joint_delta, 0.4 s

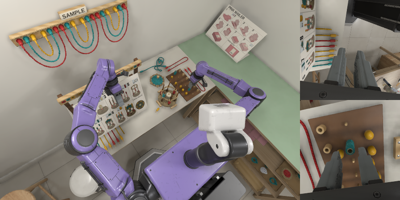R joints 128 97 39 107 -70 -94 42, 395 -496 87, 0 0 -100, 2 100 0, 30. L joints 119 14 62 71 98 129 -90, 470 67 312, -50 1 -87, -87 2 50, 19. Torso joints 781. Base. Camera 122 215 1096, 31 -33 -89, -59 -80 9

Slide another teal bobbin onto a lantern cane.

R486478467484478565477500 L500499500499500501499500 B500500500
